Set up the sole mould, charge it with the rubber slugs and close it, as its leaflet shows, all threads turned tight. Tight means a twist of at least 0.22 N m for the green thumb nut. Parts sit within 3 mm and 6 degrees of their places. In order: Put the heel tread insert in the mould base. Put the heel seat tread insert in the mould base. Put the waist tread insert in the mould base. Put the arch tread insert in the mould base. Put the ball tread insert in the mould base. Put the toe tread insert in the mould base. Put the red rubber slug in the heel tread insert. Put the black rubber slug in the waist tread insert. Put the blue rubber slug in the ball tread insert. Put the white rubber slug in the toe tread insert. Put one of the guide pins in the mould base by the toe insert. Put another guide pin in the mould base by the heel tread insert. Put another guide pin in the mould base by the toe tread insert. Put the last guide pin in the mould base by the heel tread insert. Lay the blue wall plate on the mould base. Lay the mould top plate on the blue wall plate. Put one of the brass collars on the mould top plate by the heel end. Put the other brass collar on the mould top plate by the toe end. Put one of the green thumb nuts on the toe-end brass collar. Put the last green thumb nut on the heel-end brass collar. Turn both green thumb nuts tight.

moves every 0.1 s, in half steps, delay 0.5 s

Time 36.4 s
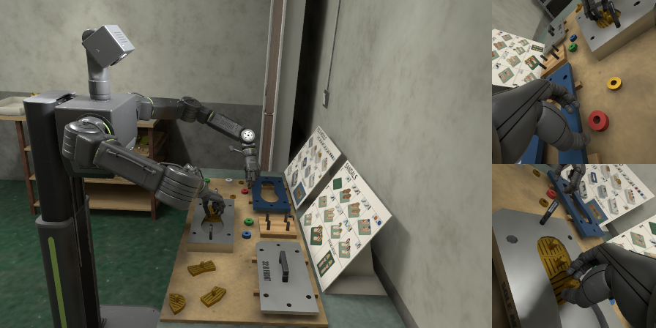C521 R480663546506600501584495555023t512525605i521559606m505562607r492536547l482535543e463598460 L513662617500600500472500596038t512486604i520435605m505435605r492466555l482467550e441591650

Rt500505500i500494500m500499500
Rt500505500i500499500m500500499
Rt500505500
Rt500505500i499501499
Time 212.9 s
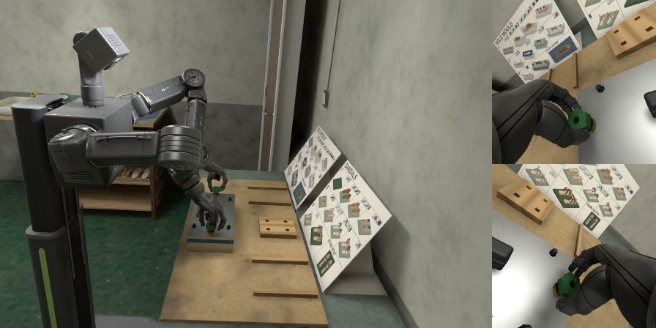C521 R482651506500600497597500477043t512511605i520567605m505567605r492534555l482532550e466568449 L481652575500600500407500464027t513481605i519442606m505442605r491464547l482465543e449558621

Lt499502500i500498500m500497500
Lt499505500i500494500m500494500r500501501l500501501
Lt499506499i500493499m500494499r500502503
Lm500496500r500501505l500502504
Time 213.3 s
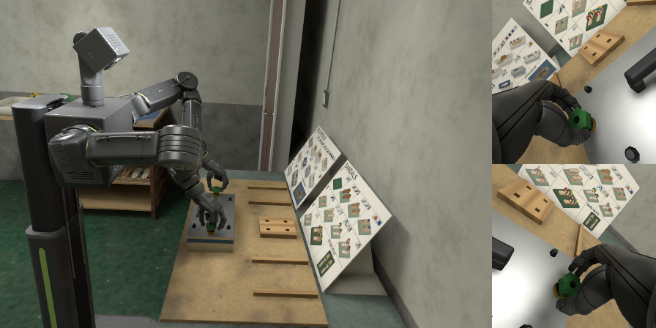C521 R482651507500600497597500477043t512511605i520567605m505567605r492534555l482532550e466568449 L481651575500600500400500498030t514482605i520440606m505440605r491464547l482465543e440563633

Lt500502499i500498499l500501503
Lr500500502l501501505
Lr500500502
Ll501501503
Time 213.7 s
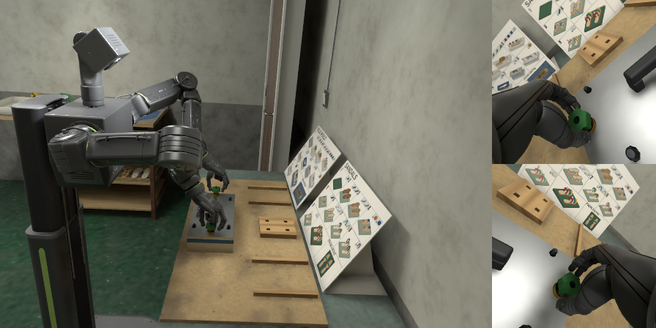C521 R482652506500600497597500477043t512511605i520567605m505567605r492534555l482532550e466568449 L481651575500600500400500498037t513486605i520436606m505436605r491465547l481465543e439563634

Lr500500502l500500502
Lr500500502l500500501
hold
hold
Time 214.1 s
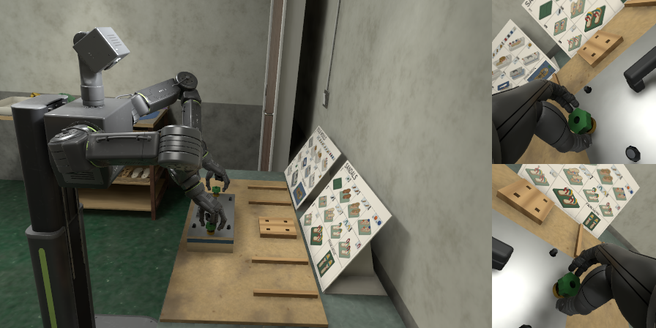C521 R482652506500600497597500477043t512511605i520567605m505567605r492534555l482532550e466568449 L481651575500600500400500498043t513489604i520433605m505433605r491466552l482467548e439563634

R514500522502500500500e505484530 L508500524e476516524
R531500539504500500500e507472552 L521502546e457530539
R557500533e505472542 L547502547e463538537
R572498507504500498500e498482510 L568500527e494536514
R567498465 L572500485e528534488
R545498431 L559498447e551534469
R503498418 L523498422e551540469
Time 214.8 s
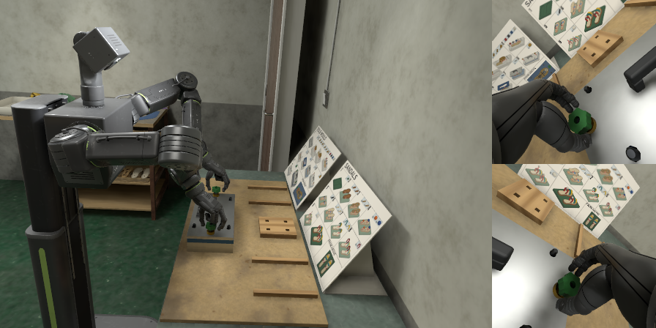C521 R482652507500600498597500477043t512511605i520567605m505567605r492534555l482532550e466567450 L481651576500600500400500498043t513489604i520433605m505433605r491466555l482467550e438563634

R465498423 L485498420e540546473
R433498457e485490466 L449498447
R418498493e498490504 L430498483
R435500533e513496542 L432500521
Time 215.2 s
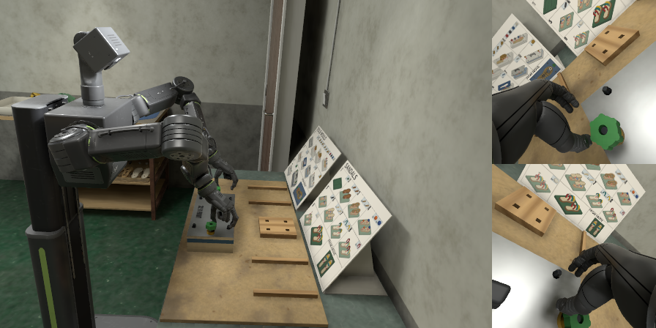C521 R493652510500600499597500477043t512511605i520567605m505567605r492534555l482532550e466564454 L490652582500600500400500498044t513489604i520433605m505433605r491466555l482467550e435569638

R465500561e523502564 L447500545e437520545
R501500570 L477502558e433522549
R527500560 L507502560e443518537
R547500535 L537500545t496501501
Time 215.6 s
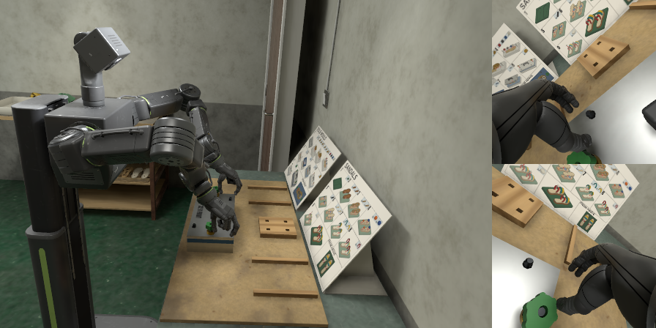C521 R491652498500600500597500477043t513511605i520567605m505567605r492534555l482532550e463562443 L491652570500600500400500498043t513489604i520433605m505433605r491466555l482467550e442576634

R558500505t502502500 L556500521
R552500473t503504500 L558498487t496496501
R537500449t502506499 L547500461500500500500t498494500
R505500438t500507499e485494454 L519498442t500493500
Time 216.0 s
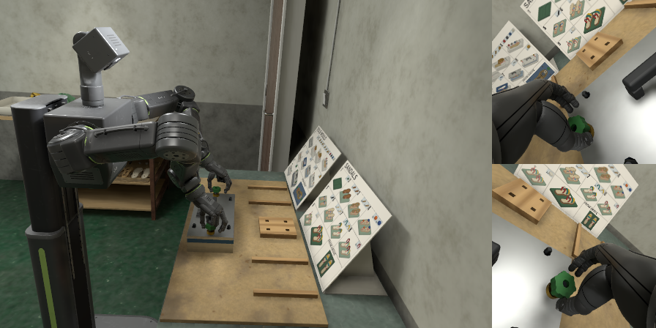C521 R483652505501600500597499477044t512511605i520567605m505567605r492534555l482532550e465562451 L482652575500600500400500498043t515488604i520433605m505433605r491466555l482467550e434579640

R475500440t496506499 L489498436t504494500
R447500459500500500500t493502500 L457498449t506497500
R432500487t492497500 L436498473t507501500
R438500521t494493501 L434500507t506504500
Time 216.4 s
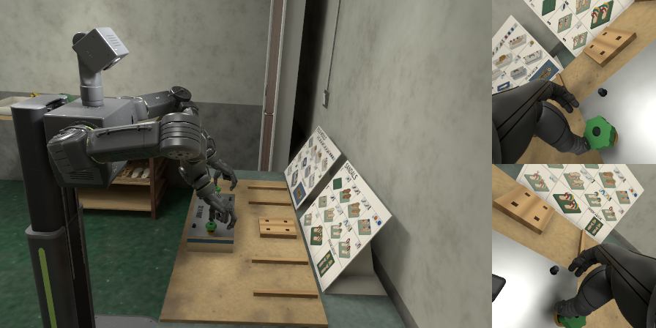C521 R491652509500600500597500477047t514507605i520567605m505567605r492534555l482532550e466563453 L489652580500600500400500498048t510494605i520433605m505433605r491466555l482467550e433579641

R457500549t497491501e517508548 L447500537t503506500
R491502562t500492501e519508558 L479502558t500507500
R521500558t503493500e515506552 L509502562t497507500
R545500535t505496500e508504528 L537500547t495505500
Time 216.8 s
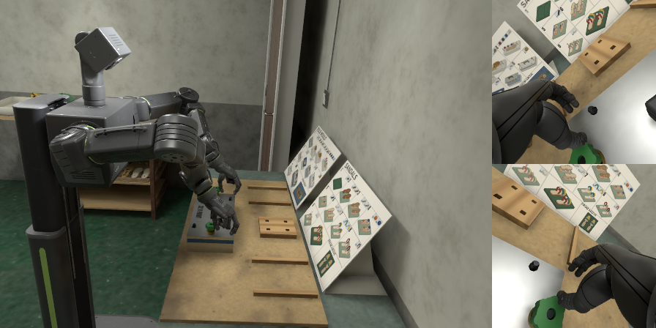C521 R491652500500600500597500476035t516520603i520567605m505567605r492534555l482532550e463561446 L491652571500600500400500498037t509482604i520433605m505433605r491466555l482467550e440579636

R558500507t507499500 L556500523t494501500e510486494
R552502473t506503501 L558500489t494497500
R535500449t505506501 L549498461t496494500
R505500438t502508500 L519498442t500492500
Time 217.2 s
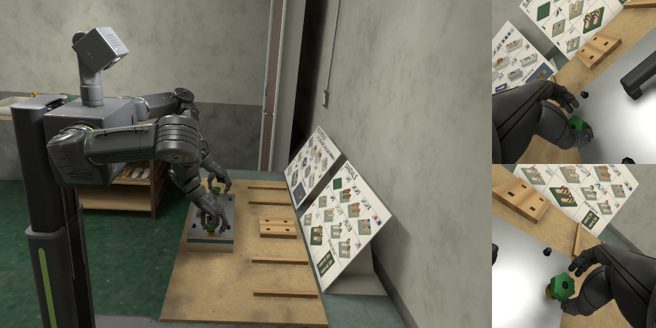C521 R483652505500600500597500476042t507512604i520567605m505567605r492534555l482532550e465562451 L482652574500600500400500498041t518486604i520433605m505433605r491466555l482467550e434581641

R473500440t497508500 L489498436t504493501
R447502459t493504500 L457498447t507496501
R432502485t491498500e498500496 L437498471t508501501
R436502521t491492501e510504528 L434500507t507505501
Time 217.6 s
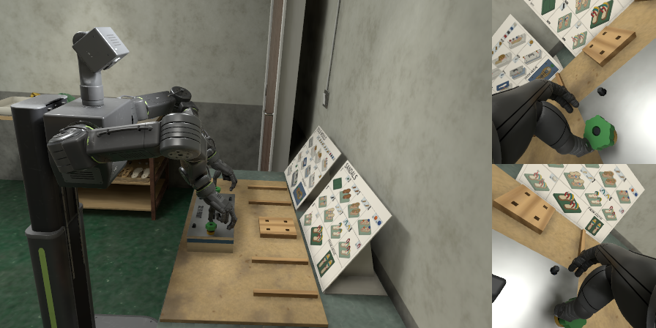C521 R491652509500600499597500476051t513504604i520567605m505567605r492534555l482532550e466563454 L489653580500600500400500498050t511495604i520433605m505433605r491466555l482467550e433579641

R455500549t495490501e517506552 L445500539t505506501e453502533
R489500564t497491500 L477502558t501507500
R521500558t501492500 L509502562t497507500
R545500535t504495500 L539502545t495505500
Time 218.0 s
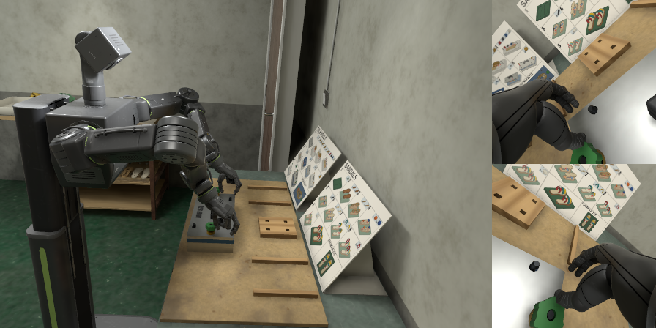C521 R491652500500600500597500476034t519520604i520567605m505567605r492534555l482532550e464562445 L491653571500600500400500498036t508482604i520433605m505433605r491466555l482467550e440579636

R558500507t506498501 L556500523t494501500
R550500473t507502501e494500480 L558500489t494497500
R535500449t505506501e487492458 L547500461t496493499
R505500436t502509500e483492452 L519498440t499492500
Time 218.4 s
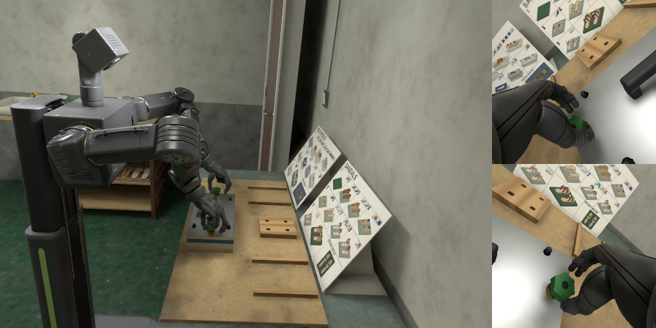C521 R483652505500600500597500476042t507513604i520567605m505567605r492534555l482532550e465563451 L482652574500600500400500498041t519487605i520433605m505433605r491466555l482467550e434580640

R475502440t496510500e483494452 L489498436t504492500
R449502457t493507500e489498468 L459498447t507496501
R430502483t491499500e498502494 L437498469t509501501
R434502521t490493500 L434500505t507506501
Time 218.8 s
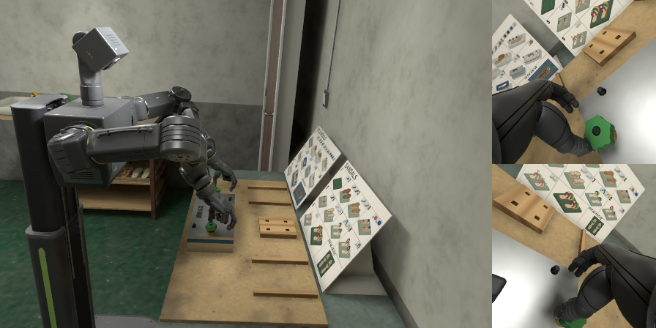C521 R491652509500600500597500476052t513502604i520567605m505567605r492534555l482532550e466564453 L489653580500600500400500498051t512496604i520433605m505433605r491466555l482467550e432579641

R453500549t493489500 L445500537t505507501
R489500564t496490500 L477502560t501507500e447496535
R521500558t500492500 L509502562t498505500e453492531
R545502533t504494501 L537502545t496502500
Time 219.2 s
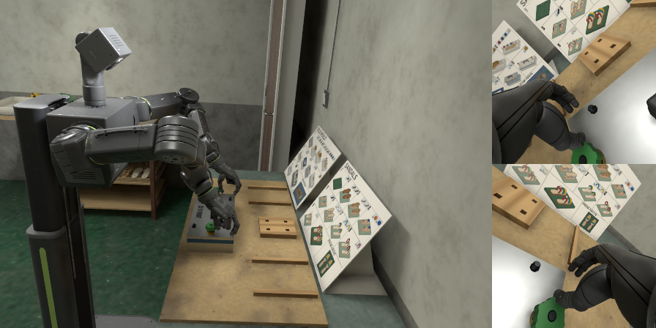C521 R492653501500600500597500476034t519520604i520567605m505567605r492534555l482532550e464562446 L491653572500600500400500499036t508481603i520433605m505433605r491466555l482467550e440579636

R558500505t506498501 L556500521t494499500
R552500473t507502501 L558498487t494496500
R537500449t505507501e487494460 L547498461t497493500
R505502436t502509500e483490452 L519498440t500492500
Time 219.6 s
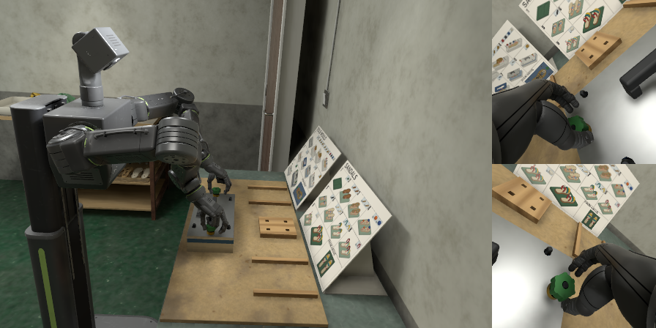C521 R483653505500600500597500476041t506513604i520567605m505567605r492534555l482532550e465564451 L482653574500600500400500498042t517488605i520433605m505433605r491466555l482467550e434581640

R475500438t496510500 L489498436t504493500
R447500457t492506500 L459498447t506496500
R430500485t490499500 L437498471t507502501e502502498
R432500523t492494500 L430496507t506505501e472504522
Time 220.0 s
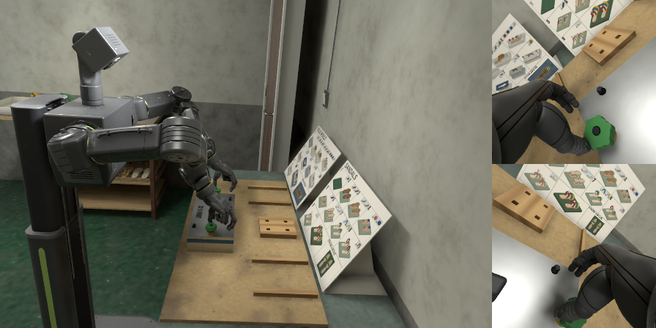C521 R491653509500600500597500476052t512502604i520567605m505567605r492534555l482532550e466565453 L489653580500600500400500498049t511494604i520433605m505433605r491466555l482467550e433579641

R445498549t495491500e517498556 L437496535t504507501e451502535
R465498547t498491500e515492554 L459498537t500507500
Rt502492501 L480500524t498505500
Rt503497501 Lt497502500
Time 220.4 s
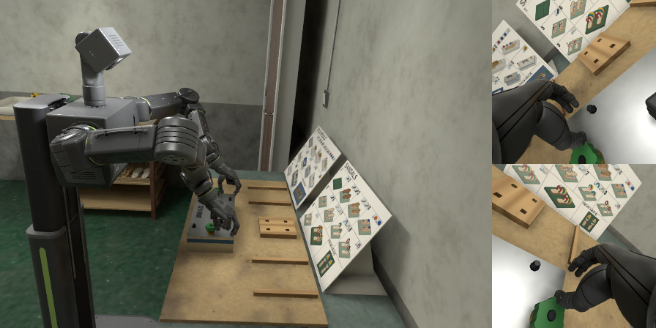C521 R491653500500600500597500476035t518520604i520567605m505567605r492534555l482532550e464563445 L491653571500600500400500498036t509481604i520433605m505433605r491466555l482467550e440579636

Rt503500501
R498498494t503502500 Lt498499500
hold
hold
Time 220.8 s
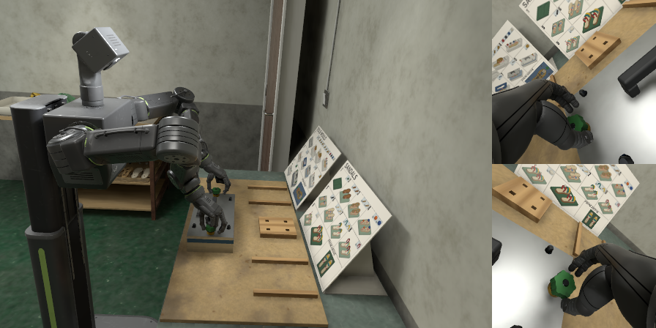C521 R482653505500600500597500476041t508513604i520567605m505567605r492534555l482532550e465563451 L481653574500600500400500498042t516487605i520433605m505433605r491466555l482467550e434580640

L498498502
R500500500 L498498502
hold
hold
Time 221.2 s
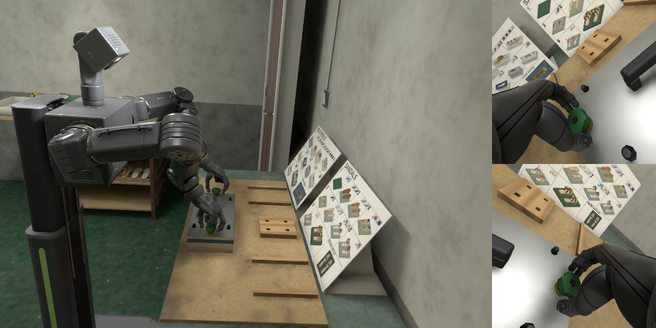C521 R482653506500600500597500476044t511510605i520567605m505567605r492534555l482532550e466562453 L480653575500600500400500498044t513489605i520433605m505433605r491466555l482467550e433580641

hold
R498498500500466500500 L498498500500482500500
R498498500500430500500e481496442 L498500500500464500500
R496498498500404500500e470518399 L498500498500448500500
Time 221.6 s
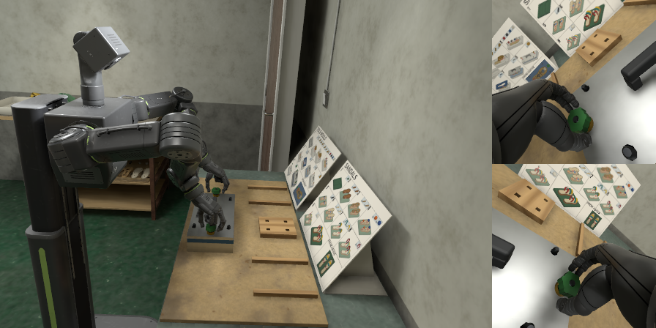C521 R482653506500600500597500476043t512511604i520567605m505567605r492534555l482532550e466562453 L480653575500600500400500498043t512489605i520433605m505433605r491466555l482467550e433580641

R496500496500394500500e460542379 L498500494500444500500e553500465
R496500496502392500500e452556373 L498498494500444500500e563462445
R498498496502390500500e448552389 L498498496502444500500e575426425
R500498496502390500500e453536415 L498498500502444500500e576408411
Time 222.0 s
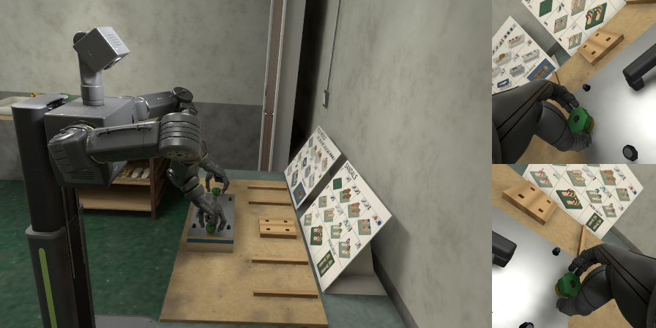C521 R482653507500600500599500485043t512511604i520567605m505567605r492534555l482532550e466562453 L480653576500600499400500494043t512489605i520433605m505433605r491466555l482467550e433580641

R500498498502396498500t500503500i500497500m500497500e467512449 L500496504502446500500t500497500i500502501m500503500e563416411
R500496500504424498500t500505500i500495500m500495500 L500496504502460498500t500495500i500505501m500505500
Rm500495500 Lt500495500m500505500
R500496502t500504500i500495500m500495500 Lt500495500i500506500m500505500
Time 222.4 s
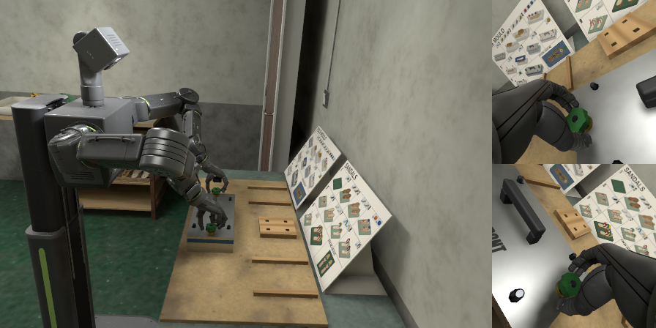C521 R481653507499600499591501542043t512511604i520567605m505567605r492534555l482532550e460566436 L480653575500600499407499463043t512489605i520433605m505433605r491466555l482467550e440580636

Rt500504500i500495500m500495500 Lt500496500i500506500m500505500
Rt500504500i500495500m500495500 Lt500496500i500507500m500505500
Rt500504500i499500500m500499500 Lt500499500i500502500m500501500
Rt500501500i499498500m500498499 Lt501485497i499507498m500507498l501500499
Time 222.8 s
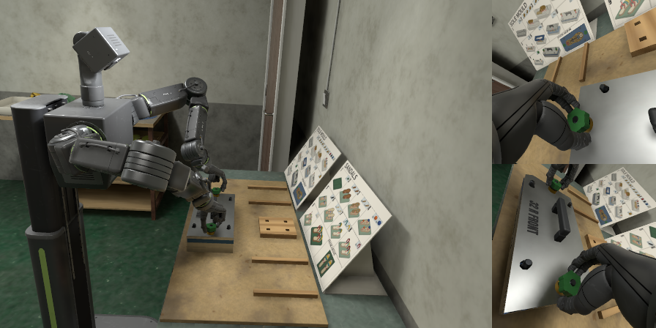C521 R481653506500600499556501583036t512514604i520563605m505564605r492534555l482532550e454570425 L480653575501600500421500439037t513486605i520436606m505437605r491466555l482467550e451567623

Rt501514497i499492498m500492497r500500499l500501499 Lt503471490i498514495m500513494r500500498l501500498
Rt503527490i498484495m500485494r500500497l500500498 Lt504463484i498520493m500518492
R498500500500504500500t504536484i498479493m499480491l501500498 L498498500500506500500r500500498l501500498
R496500500500524500500m499481492l501500498 L498498498500542502500t504464484i498521493m499519492r500500498l501500498e480486520
R496498500500548500500m499481492r500500498l501501498 L498498498500582502500r500500498e451494553
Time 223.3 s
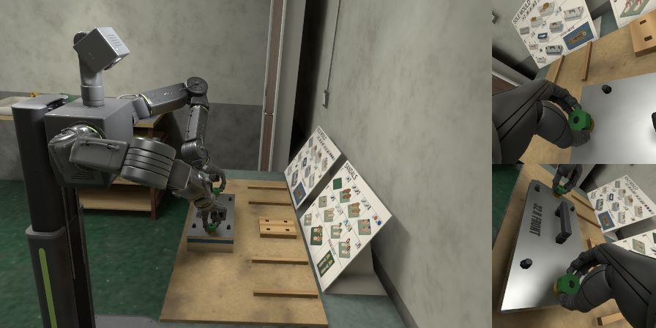C521 R482653506500600500554500584029t513518605i520560606m505560606r492534555l482532550e454569425 L480653575501600500422501438030t513483605i520441606m505440606r491466555l482467550e452566622

R498498498500568498500r500500498 L498498498500614500500r500500498l500500498e414522595
R498498500500576498500t507535484r500500498l500500498 L496500498498626500500e386558616
R498498500500578498500 L496500500498630498500t505464483r500500498l500500498e374570612
R498498500500578498500m499480491r499500498l500500498 L496500500500632498500e387562586
R498498498500576498500 L496500500500628498500e417540555
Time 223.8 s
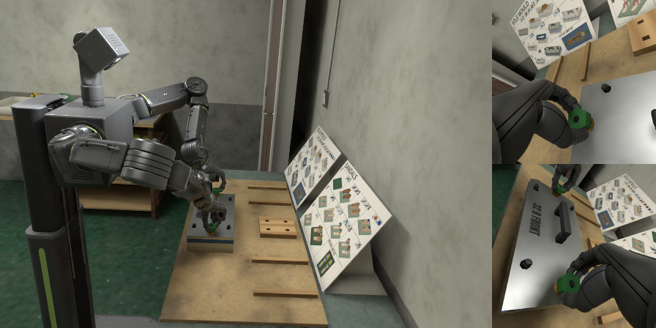C521 R482653506500600500556500583025t512521604i520558605m505559605r492534553l483533548e454570425 L480653575500600500418500442026t512480604i520442605m507442605r492466552l483467547e451565622

R498498498500574500500t510535484m499479491r500500498 L494500498498622500500t505465484r500499498l500499499
R496498498500566500500e531504551 L496498500496610500500e496474498
R496498498500560500500t513535484r500501498l500501499e529484556 L498498500498598498500e514478490
R496498498500554498500e533464565 L498498500498588498500e512514494
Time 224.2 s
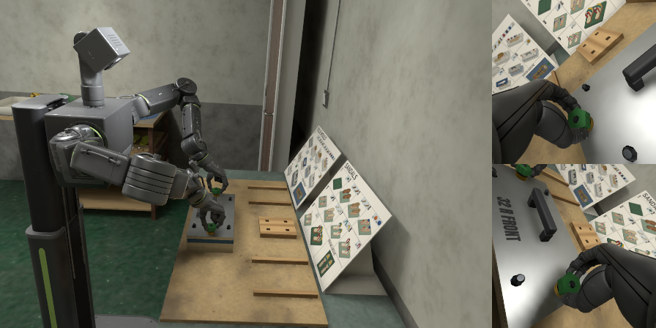C521 R482653507500600499584500555025t509521604i521557605m506559605r492534551l483533545e455578424 L480653575499600500400499505026t512480604i519441605m506441605r492466550l482467545e435571639

R496498500500558500500t515535483i497485495m495477490e535436585 L498498500498594500500e518542494
R496498502500566500500e534414607 L494498500498608502500t500465484r500499499l500499499
R498496502498572500500t517534484i495484494m499482492r500501499l500501500e528406622 L494498500498624502500
R498496502498578500500t518533483i495482493m503486493e518418622 L494498498496632502500t496466484i499525491
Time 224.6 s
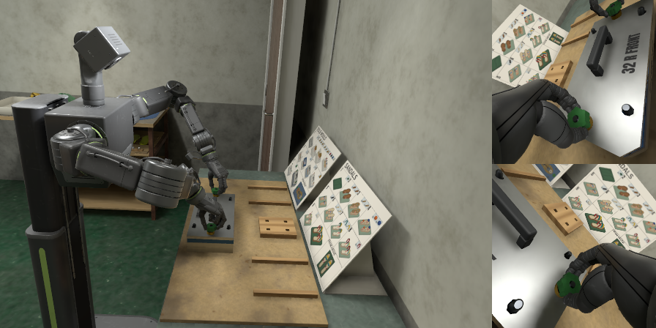C521 R482653506500600500599501516024t506521604i521555605m509560605r492534549l482533544e460582431 L480653575498600501428498569026t512479604i519440606m506441605r492465548l482466544e426573645

R498496500498580500500e508436612 L494498498496634504500
R498496502498580500500e502452598 L494498498498634504500t491470485e589510433
R498496502498566500500t521533483m500483492r500501500e501470574 L492496498498608504500t489470486
L492496498500570502500
